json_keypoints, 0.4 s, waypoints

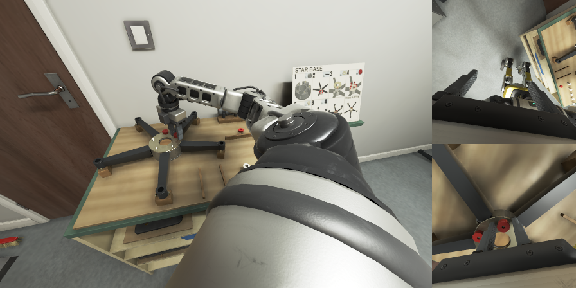R 457 -398 83, 0 0 -100, -99 15 0, 35. L 295 235 485, 0 0 -100, 0 -100 0, 110. Base. Head -60 42. Camera 82 -72 451, 37 -64 -67, -87 -50 0
{"right": {"points": [457.5, -397.3, 202.8, 484.8, -401.6, 82.7, 430.0, -393.4, 82.8]}, "left": {"points": [295.2, 234.6, 605.2, 295.2, 169.6, 485.2, 295.0, 299.6, 485.2]}, "base": [0.0, 0.0, 0.000], "head": [-1.048, 0.732]}

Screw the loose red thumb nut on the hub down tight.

{"right": {"points": [457.2, -397.2, 202.5, 476.2, -377.3, 82.5, 438.3, -417.6, 82.6]}, "head": [-1.046, 0.732]}
